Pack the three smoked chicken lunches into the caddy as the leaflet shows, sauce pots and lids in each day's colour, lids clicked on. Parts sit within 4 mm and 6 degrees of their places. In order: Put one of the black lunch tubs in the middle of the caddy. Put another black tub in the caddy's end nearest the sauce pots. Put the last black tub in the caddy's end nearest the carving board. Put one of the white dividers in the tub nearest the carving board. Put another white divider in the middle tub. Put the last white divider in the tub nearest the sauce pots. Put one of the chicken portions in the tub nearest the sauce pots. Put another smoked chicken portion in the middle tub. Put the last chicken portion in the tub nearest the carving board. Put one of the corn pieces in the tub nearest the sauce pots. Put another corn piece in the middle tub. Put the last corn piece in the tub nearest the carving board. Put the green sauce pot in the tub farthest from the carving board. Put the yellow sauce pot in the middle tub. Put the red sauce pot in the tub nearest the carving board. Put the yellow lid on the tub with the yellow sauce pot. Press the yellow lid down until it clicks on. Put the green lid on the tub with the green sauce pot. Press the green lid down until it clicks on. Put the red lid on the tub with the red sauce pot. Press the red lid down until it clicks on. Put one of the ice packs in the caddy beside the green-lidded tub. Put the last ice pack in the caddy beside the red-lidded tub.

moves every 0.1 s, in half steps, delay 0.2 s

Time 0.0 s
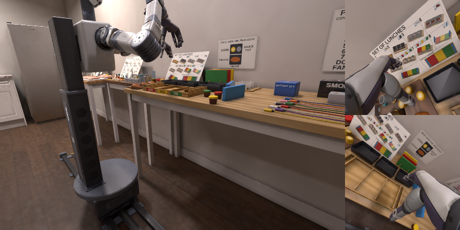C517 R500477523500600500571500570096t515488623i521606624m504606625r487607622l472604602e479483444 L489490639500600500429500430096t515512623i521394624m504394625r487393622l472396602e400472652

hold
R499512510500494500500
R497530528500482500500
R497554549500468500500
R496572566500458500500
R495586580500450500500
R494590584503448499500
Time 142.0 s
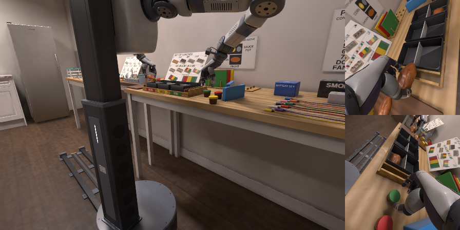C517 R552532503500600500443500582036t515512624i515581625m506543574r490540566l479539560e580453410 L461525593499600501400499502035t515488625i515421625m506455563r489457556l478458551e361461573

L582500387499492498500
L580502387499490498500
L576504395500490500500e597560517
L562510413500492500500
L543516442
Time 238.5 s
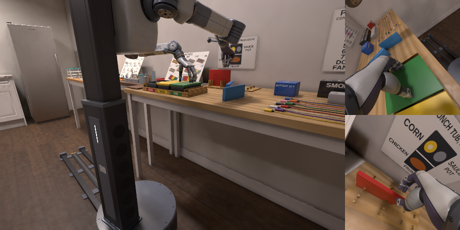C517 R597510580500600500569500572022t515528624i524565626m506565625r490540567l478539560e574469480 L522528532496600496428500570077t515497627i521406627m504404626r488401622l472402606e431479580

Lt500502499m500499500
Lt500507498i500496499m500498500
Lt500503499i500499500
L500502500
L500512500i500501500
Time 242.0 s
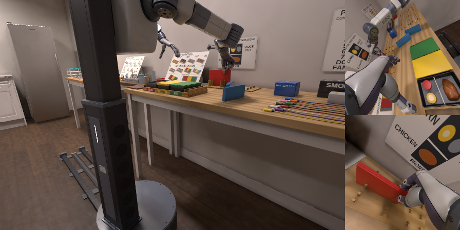C517 R597522581500600500569500572002t515536625i524553626m506553626r490540567l478539560e573473480 L494492589499600491414504550096t515524616i521382617m504381618r488381614l472386595e398460588

R500500500t508547468i494474486m498480486r500500497l501500497
Ri494474486m498479487r500500497l501500497
Rr500500497
Rr500500497l500500498
Rr500500497l500500498
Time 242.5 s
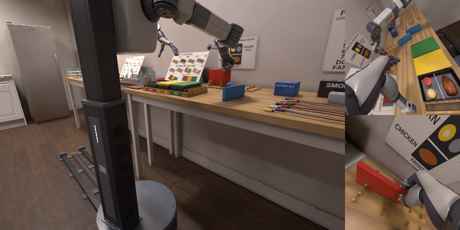C517 R597522580500600499569501572000t515539624i523552626m506552624r490540563l479539557e573473480 L493490592499600491413504550096t515524616i521382617m504381618r488381614l472386595e398459588

hold
Ri493475486r500501497l500501498
hold
R500484500 L500500497
R500454500r499501499l500501499 L499500490
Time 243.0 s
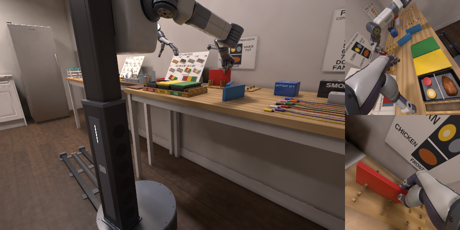C517 R597522580500600499569501572000t515539624i524551625m506552624r491540558l479540553e573473480 L493490592499600491413503550096t515524616i521382617m504381618r488381614l472386595e398459588

R496420501502500499500 L497500487500498500500
R484392500 L498500491
R463396497499506511500r500501499l500501499
R442422497496518532500
R415462496492526549500e489484528
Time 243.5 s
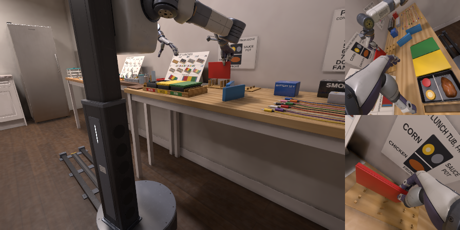C517 R595504581500600500570500572000t515539624i524551625m506552624r490541557l478541552e575468480 L492490590499600491413503549096t515524616i521382617m504381618r488381614l472386595e397459588

R394492496490528556500e485500526
R384508494490530556500
R393516492492530555500
R401518492492532555500
R403522491491532557500
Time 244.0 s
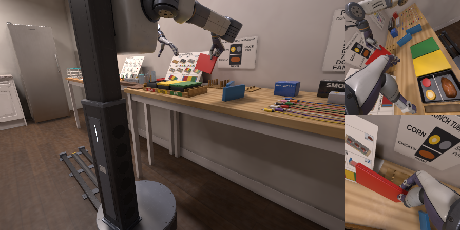C517 R569498579458591499577536553000t515539624i524551625m506552624r490542556l478542551e572466485 L493490590499600491413503549096t515524616i521382617m504381618r488381614l472386595e397459588

R397526491490534559500
R394528490490534559500
R387530491490534559500
R386530490491534557500e472570479
R387528489490534556500
